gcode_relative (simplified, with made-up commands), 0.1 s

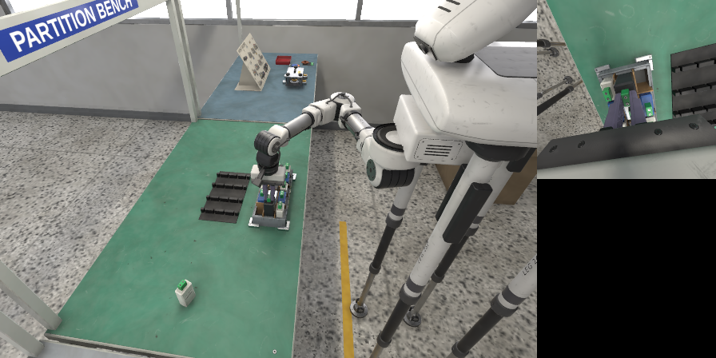R 595 -58 127, 0 0 -100, 100 0 0, 12. Base. Camera 459 695 852, 14 -75 -64, -99 -16 -2

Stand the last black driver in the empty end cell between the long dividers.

G91 G1 X-0.1 Y0.9 Z-8.1 A0.0 B0.0 C0.0 S0.3
